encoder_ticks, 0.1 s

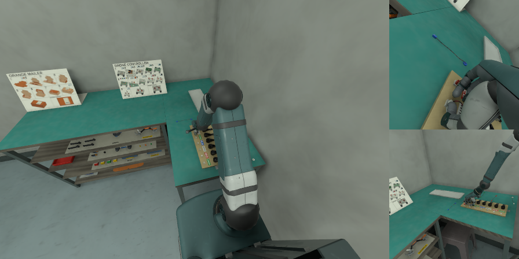R joints 2 38 116 -13 2, 608 1 16, 3 2 -100, 100 -6 3, 4, tips 18 33 106, 18 61 107, 6 44 69. Torso joints 617. Base. Head -14 49. Camera 16 154 746, 64 -16 -75, -25 -97 0
2067,2483,3367,1904,2074,4,18,33,106,18,61,107,6,44,69,617,0,0,2048,1884,2605

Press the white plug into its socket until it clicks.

2063,2481,3367,1907,2074,13,18,28,107,17,66,108,6,44,73,618,0,0,2048,1884,2605
